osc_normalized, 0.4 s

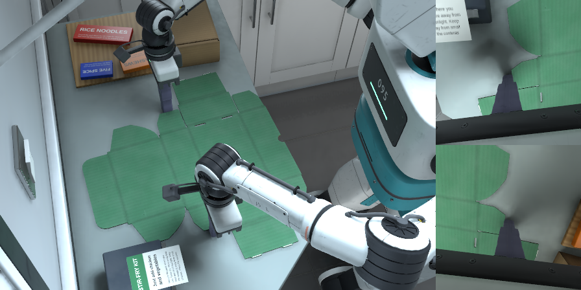R 567 -199 934, -1 7 -100, 19 -98 -7, 0. L 500 146 934, 1 -7 -100, 19 -98 8, 0. Base. Camera 577 657 1931, -9 -58 -81, -99 15 0

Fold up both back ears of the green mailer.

[-0.018, 0.095, 0.197, 0.287, 0.055, 0.003, 1.00, 0.018, -0.095, 0.199, -0.284, -0.058, -0.007, 1.00, 0.000, 0.000, 0.000]
